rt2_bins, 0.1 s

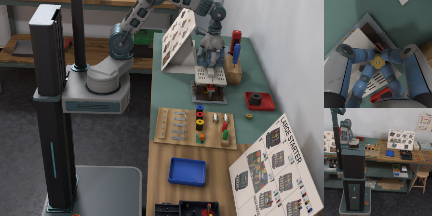R 553 157 121, -1 0 -100, 100 3 -1, 22, tips 0 -21 157, 20 0 157, 0 20 157, -21 0 157. Base. Camera 216 -1570 1017, 6 83 -55, 100 -3 6

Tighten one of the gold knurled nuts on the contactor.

0 128 128 128 128 128 128 216 128 127 128 131 128 128 128 131 128 127 128 128 128 128 128
